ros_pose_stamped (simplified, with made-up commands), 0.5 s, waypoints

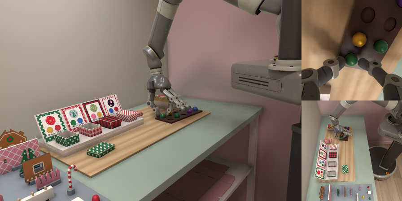R 534 261 45, -16 -5 -99, -74 -65 16, 24, tips 0 -25 176, 30 122 160, 0 23 178, -30 124 157. Base. Camera -497 637 371, 93 -29 -24, -31 -95 -5
pose: {position: {x: 0.5337, y: 0.2606, z: 0.0452}, orientation: {x: 0.907, y: -0.412, z: -0.064, w: 0.057}}
gripper: {position: 0.0241}
thumb: {thumb_x: 0.0000, thumb_y: -0.0248, thumb_z: 0.1760}
index: {index_x: 0.0303, index_y: 0.1217, index_z: 0.1597}
middle: {middle_x: 0.0000, middle_y: 0.0226, middle_z: 0.1779}
ring: {ring_x: -0.0303, ring_y: 0.1245, ring_z: 0.1570}
base: {forward: 0.0000, left: 0.0000, turn_left: 0.000}

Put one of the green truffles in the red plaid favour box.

pose: {position: {x: 0.5332, y: 0.2604, z: 0.0449}, orientation: {x: 0.907, y: -0.412, z: -0.064, w: 0.056}}
gripper: {position: 0.0140}
thumb: {thumb_x: 0.0000, thumb_y: -0.0199, thumb_z: 0.1761}
index: {index_x: 0.0303, index_y: 0.1255, index_z: 0.1560}
middle: {middle_x: 0.0000, middle_y: 0.0176, middle_z: 0.1779}
ring: {ring_x: -0.0303, ring_y: 0.1249, ring_z: 0.1573}
